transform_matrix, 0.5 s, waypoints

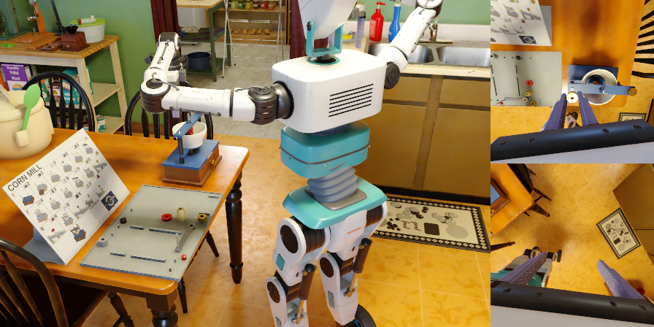R 364 -355 1215, 0 0 -100, 0 -100 0, 128. L 479 335 1065, 0 0 -100, 81 -58 0, 27. Base. Camera -1022 916 1732, 76 -43 -49, -51 -86 -3
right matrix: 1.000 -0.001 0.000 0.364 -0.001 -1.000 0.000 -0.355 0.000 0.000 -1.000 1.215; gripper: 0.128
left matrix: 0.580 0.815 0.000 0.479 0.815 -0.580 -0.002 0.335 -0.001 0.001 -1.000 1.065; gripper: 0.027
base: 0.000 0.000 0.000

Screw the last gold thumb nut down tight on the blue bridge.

left matrix: 0.580 0.815 0.001 0.479 0.815 -0.580 -0.001 0.335 -0.001 0.001 -1.000 1.026; gripper: 0.000
